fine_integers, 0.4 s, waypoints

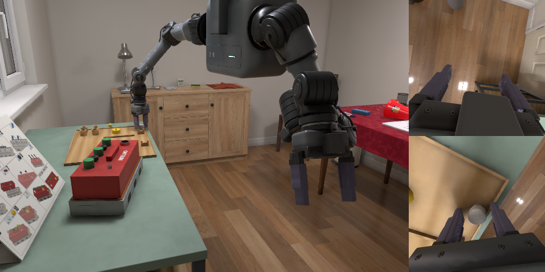R 182 -705 29, 0 0 -100, -92 -40 0, 52. L 220 595 227, 16 41 -90, 98 -19 9, 94. Base. Camera 666 942 511, -45 -84 -31, -88 47 1
18194,-70470,2877,-26266,17177,-37,5205,22044,59544,22741,-21905,-18421,-5900,9400,0,0,0

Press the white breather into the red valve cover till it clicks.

18176,-70481,2885,-26313,17215,-19,1205,22079,59522,22737,-21905,-18426,-5903,9400,13,-23,1
